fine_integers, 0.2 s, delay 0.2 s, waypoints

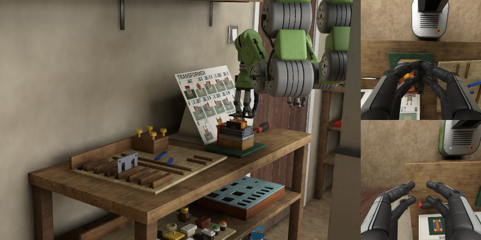R 332 -503 136, 0 0 -100, 0 100 0, 22, tips 18 -19 147, 18 19 147, -18 19 147, -18 -19 146. L 347 -98 158, -3 0 -100, 0 100 0, 1, tips 19 8 145, 18 -8 146, -18 -8 146, -18 11 147. Base. Camera -523 1484 536, 58 -78 -22, -80 -60 2
33235,-50258,13599,-35,-31405,53,2228,1831,-1910,14668,1842,1919,14650,-1842,1896,14691,-1842,-1876,14645,34698,-9833,15756,-48,-31068,65,54,1858,812,14540,1842,-843,14564,-1842,-841,14605,-1842,1054,14670,0,0,0

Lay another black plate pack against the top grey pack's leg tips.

33114,-50320,13508,-47,-31407,-60,2308,1831,-1988,14626,1842,1943,14629,-1842,1914,14660,-1842,-1986,14662,34581,-9938,15700,-50,-31072,37,0,1858,-987,13538,1842,1956,12866,-1842,2058,12806,-1842,-2048,12771,5,-16,-2
